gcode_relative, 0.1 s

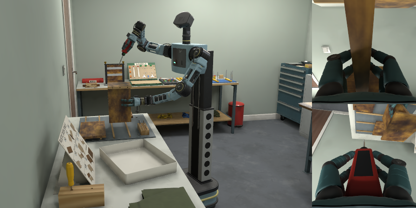R 453 -281 580, 57 -10 -82, 17 99 0, 35, tips 19 -26 129, 19 25 130, -19 25 130, -19 -25 130. L 568 -86 198, 96 -28 1, 28 96 1, 8, tips 19 9 130, 19 -16 130, -19 -16 130, -19 9 130. Base. Camera 1401 2069 759, -45 -86 -24, -89 46 0

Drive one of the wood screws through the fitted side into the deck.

T1 G91 G1 X0.0 Y0.0 Z0.0 A0.0 B0.0 C0.0 S20.2
T2 G91 G1 X0.0 Y0.0 Z0.0 A0.0 B0.0 C0.0 S0.0
